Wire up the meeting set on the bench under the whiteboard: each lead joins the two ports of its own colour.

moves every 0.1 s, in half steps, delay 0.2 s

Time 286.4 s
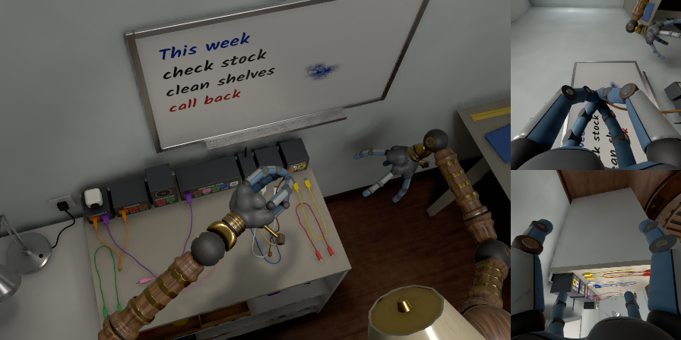C561 R634915472450587493449465422195t500390679i609500679m500609679r391500679e704867378 L534786403567503574551570451004t500516677i507503671m497493671r483496677e420822280

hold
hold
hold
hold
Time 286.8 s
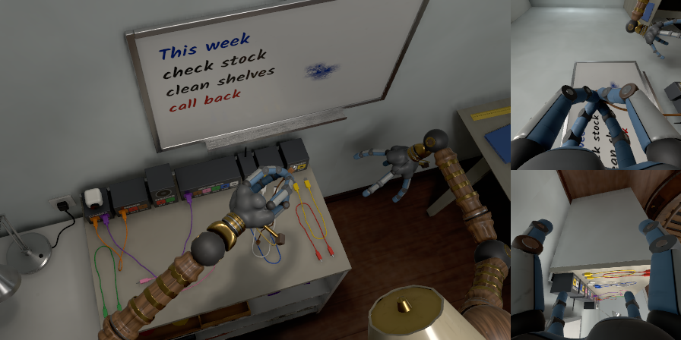C561 R634915472450587493449465422195t500390679i609500679m500609679r391500679e704867378 L534786403567503574551570451004t500516677i507503671m497493671r483496677e420822280

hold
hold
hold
Lt500481488
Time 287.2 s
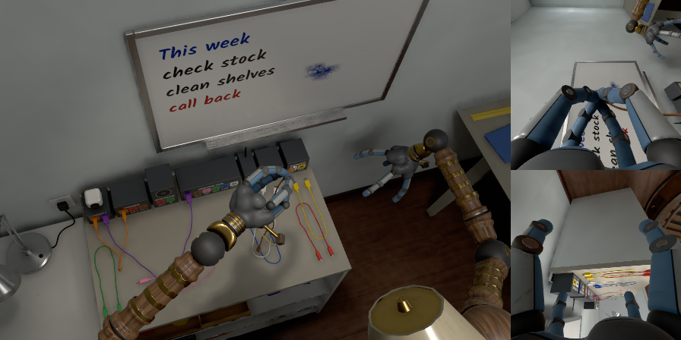C561 R634915472450587493449465422195t500390679i609500679m500609679r391500679e704867378 L534786403567503574551570451004t500516677i507503671m497493671r483496677e420822280

hold
hold
hold
hold
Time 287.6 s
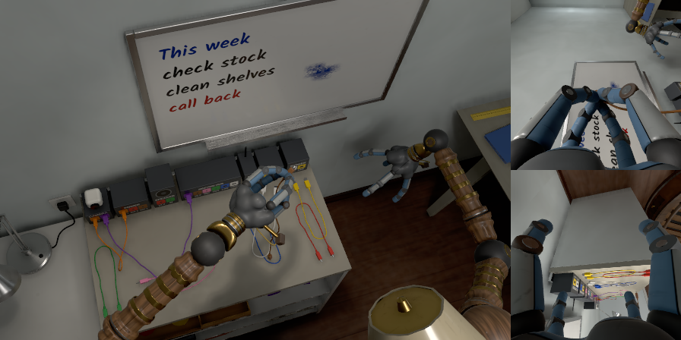C561 R634915472450587493449465422195t500390679i609500679m500609679r391500679e704867378 L534786403567503574551570451003t500516677i507503671m497493671r483496677e420822280

hold
hold
hold
hold
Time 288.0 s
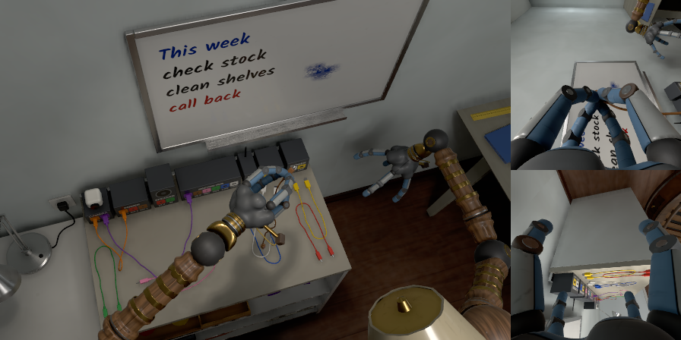C561 R634915472450587493449465422195t500390679i609500679m500609679r391500679e704867378 L534786403567503574551570451003t500516677i507503671m497493671r483496677e420822280

hold
hold
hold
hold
